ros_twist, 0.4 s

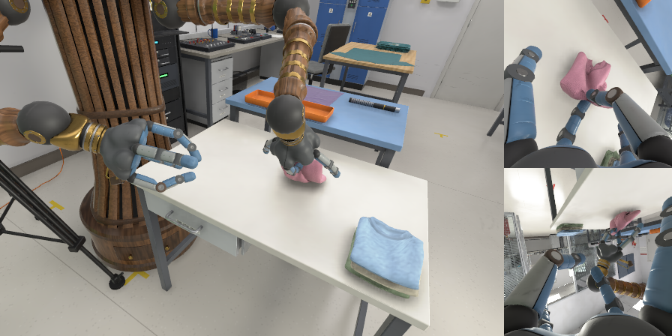R 707 181 897, 24 90 -36, -51 44 74, 21, tips 0 -20 178, 146 0 157, 0 21 179, -146 0 157. L 638 521 805, -41 50 -77, -48 59 64, 0, tips 0 9 178, 115 0 177, -5 -11 178, -115 0 177. Base. Camera 1195 116 1231, -75 33 -57, 36 93 6

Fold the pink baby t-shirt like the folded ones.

right_twist: {linear: {x: 0.000, y: 0.000, z: 0.000}, angular: {x: 0.00, y: 0.00, z: 0.00}}
right_gripper: {position: 0.022}
right_thumb: {thumb_x: 0.000, thumb_y: 0.000, thumb_z: 0.000}
right_index: {index_x: 0.000, index_y: 0.000, index_z: 0.000}
right_middle: {middle_x: 0.000, middle_y: 0.000, middle_z: 0.000}
right_ring: {ring_x: 0.000, ring_y: 0.000, ring_z: 0.000}
left_twist: {linear: {x: 0.039, y: -0.054, z: -0.044}, angular: {x: 0.04, y: 0.02, z: -0.02}}
left_gripper: {position: 0.000}
left_thumb: {thumb_x: 0.000, thumb_y: 0.000, thumb_z: 0.000}
left_index: {index_x: 0.000, index_y: 0.000, index_z: 0.000}
left_middle: {middle_x: 0.000, middle_y: 0.000, middle_z: 0.000}
left_ring: {ring_x: 0.000, ring_y: 0.000, ring_z: 0.000}
cmd_vel: {linear: {x: 0.000, y: 0.000}, angular: {z: 0.000}}
